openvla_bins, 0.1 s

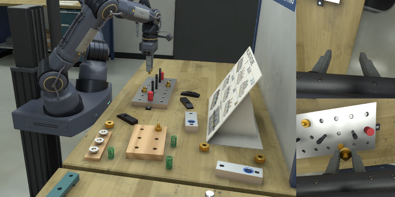R 6 -137 1425, -2 93 37, -25 36 -90, 24. L -22 -349 1747, -2 93 38, -100 -5 8, 61. Base. Camera 559, 1 -93 -38

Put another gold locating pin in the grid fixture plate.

127 120 148 128 128 128 28 128 128 128 128 128 128 141 128 128 128
